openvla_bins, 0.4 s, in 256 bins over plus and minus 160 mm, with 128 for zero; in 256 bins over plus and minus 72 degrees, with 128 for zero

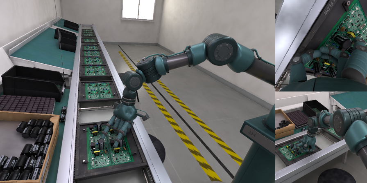R -66 191 729, -18 96 23, -53 10 -84, 0, tips 0 -9 128, 35 91 138, 12 4 130, -12 6 130, -35 91 138. Camera 562, 9 -89 -45

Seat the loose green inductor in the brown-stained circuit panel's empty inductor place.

127 128 127 128 128 128 0 128 128 128 128 128 128 128 128 128 128 128 128 128 128 128
